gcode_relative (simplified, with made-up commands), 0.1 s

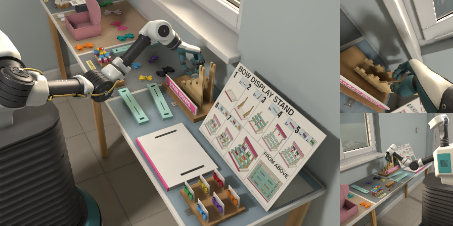R 713 -202 909, 1 -39 -92, 99 -10 5, 17, tips 15 31 124, 24 63 125, 6 63 125, -10 40 66, -21 39 60. Base. Camera -67 -1168 1735, 44 63 -64, 82 -57 0

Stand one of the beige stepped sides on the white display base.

G91 G1 X-0.8 Y-1.5 Z-6.9 A0.0 B0.0 C0.0 S17.2
